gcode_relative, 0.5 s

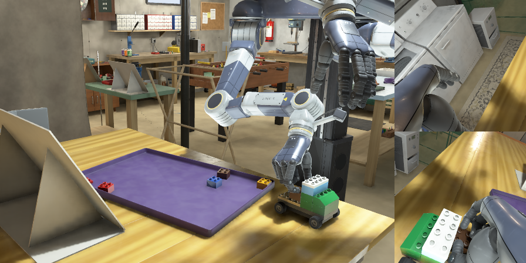R 317 282 1031, 1 32 -95, 99 14 5, 10, tips 17 29 106, 17 65 108, 6 44 66, -10 42 59, -22 41 54. L 406 402 1299, 15 -7 -99, -39 -92 1, 96, tips 15 12 123, 21 -106 124, 4 -106 125, -13 -107 122, -28 -104 102. Base. Camera 1008 854 1426, -54 -80 -27, -83 56 1

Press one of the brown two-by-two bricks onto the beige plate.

T1 G91 G1 X-0.5 Y0.0 Z-5.7 A0.0 B0.0 C0.0 S0.0
